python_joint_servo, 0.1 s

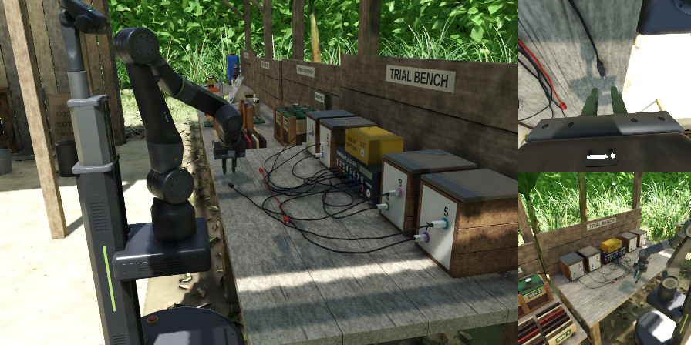R joints -33 -2 121 28 51 -77, 266 162 66, -2 42 -91, -100 -6 -1, 23. Torso joints 325. Base. Camera 151 -1291 512, 15 94 -30, 99 -17 -3
arm.servo_j([-0.571, -0.026, 2.107, 0.492, 0.892, -1.340])
arm.gripper.move(0.023)
torso.move(0.325)
base.move(0.000, 0.000, 0.000)

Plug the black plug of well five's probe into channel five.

arm.servo_j([-0.568, -0.022, 2.107, 0.494, 0.892, -1.350])
